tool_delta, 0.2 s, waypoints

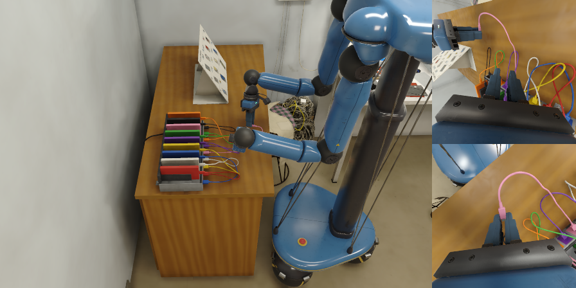R 147 1094 1318, -1 96 -29, -49 -26 -84, 11. L 79 1019 1110, -4 72 70, -21 68 -71, 18. Base. Camera 1915, -1 68 73, 100 1 0

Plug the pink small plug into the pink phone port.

R506538483483493496489 L514461529518503502500 B500500500
